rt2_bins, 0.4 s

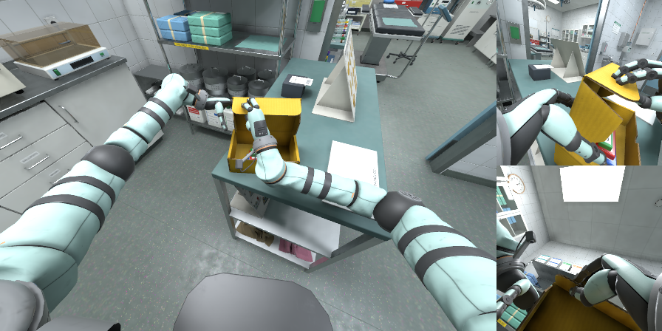R 578 70 1072, 89 45 -12, 13 0 99, 0, tips 12 33 103, 18 44 105, 2 48 107. L 609 106 1000, -50 -64 -58, -80 60 2, 81, tips 13 10 103, 17 -83 105, 4 -90 106. Base. Camera 150 10 1345, 62 8 -78, 11 -99 -2

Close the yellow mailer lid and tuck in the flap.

0 124 128 113 128 134 136 239 127 121 130 129 134 130 128 134 129 123 127 127 128 128 136 36 128 128 128 128 128 128 128 128 128 128 128 128
